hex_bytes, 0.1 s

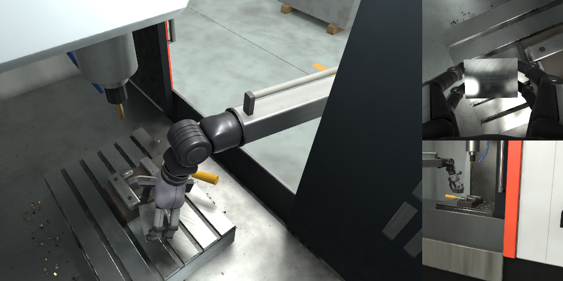R -131 666 399, -37 92 -12, -31 0 95, 74, tips 18 -47 147, 18 42 147, -18 43 147, -18 -47 147. Camera 765, 0 71 70, 100 -1 0

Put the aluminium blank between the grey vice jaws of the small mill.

80681280080080080087F800800800800800800800800800800800800
